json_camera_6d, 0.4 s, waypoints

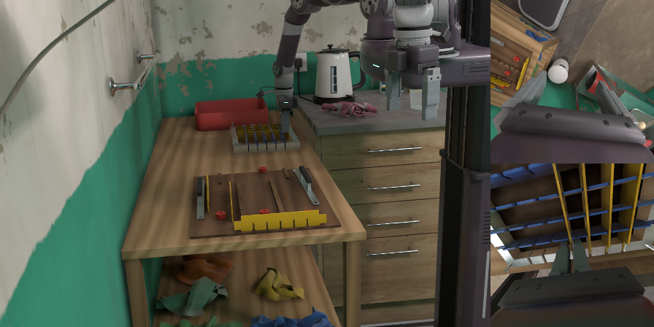R 148 -129 2137, 5 95 30, -7 -29 95, 12. L 321 -106 1115, 6 95 30, 41 25 -88, 94. Base. Camera 571, -6 -95 -30
{"right": {"position": [0.148, -0.129, 2.137], "rotation": [-0.997, 0.066, -0.050, -0.068, -0.292, 0.954], "gripper": 0.012}, "left": {"position": [0.321, -0.106, 1.115], "rotation": [0.911, -0.180, 0.371, 0.408, 0.253, -0.877], "gripper": 0.094}, "base": [0.000, 0.000, 0.000]}

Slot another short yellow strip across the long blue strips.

{"right": {"position": [0.147, -0.136, 2.136], "rotation": [-0.996, 0.072, -0.049, -0.068, -0.292, 0.954], "gripper": 0.010}, "left": {"position": [0.321, -0.107, 1.115], "rotation": [0.911, -0.180, 0.371, 0.408, 0.253, -0.878], "gripper": 0.094}, "base": [0.000, 0.000, 0.000]}
